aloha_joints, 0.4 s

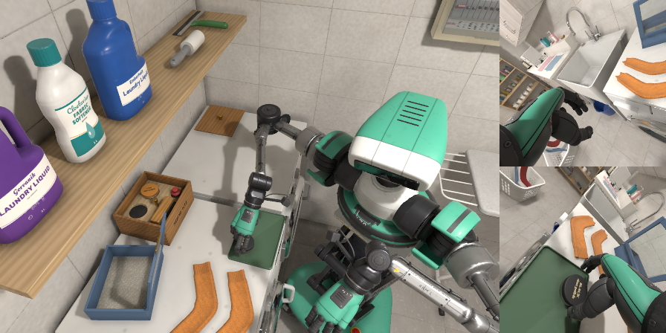R joints 113 92 -105 141 67 -56 24, 420 -243 48, 6 -11 -99, 87 49 0, 80, tips 15 -1 124, 24 94 125, 6 94 125, -10 41 66, -21 39 59. L joints 118 55 -80 123 72 -89 68, 491 135 223, 10 -1 -100, -100 -1 -10, 29, tips 15 -25 125, 23 -69 125, 6 -69 125, -10 -40 67, -21 -39 59. Torso joints 192. Base. Camera 819 273 1043, -45 -56 -70, -78 63 0
[2.055, 0.954, -1.390, 2.155, 1.253, -1.556, 1.191, 0.31, 0.015, -0.025, 0.125, 0.023, -0.069, 0.125, 0.006, -0.069, 0.125, -0.010, -0.040, 0.067, -0.021, -0.039, 0.059, 1.978, 1.599, -1.832, 2.452, 1.167, -0.984, 0.420, 0.83, 0.015, -0.001, 0.124, 0.024, 0.094, 0.125, 0.006, 0.094, 0.125, -0.010, 0.041, 0.066, -0.021, 0.039, 0.059, 0.192, 0.000, 0.000, 0.000]

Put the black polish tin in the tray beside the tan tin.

[2.055, 0.955, -1.390, 2.155, 1.254, -1.556, 1.191, 0.30, 0.015, -0.024, 0.125, 0.023, -0.069, 0.125, 0.006, -0.069, 0.125, -0.010, -0.040, 0.066, -0.021, -0.039, 0.059, 1.928, 1.593, -1.863, 2.447, 1.089, -0.934, 0.447, 0.83, 0.015, 0.000, 0.124, 0.024, 0.095, 0.125, 0.006, 0.094, 0.125, -0.010, 0.041, 0.067, -0.021, 0.039, 0.059, 0.192, 0.000, 0.000, 0.000]
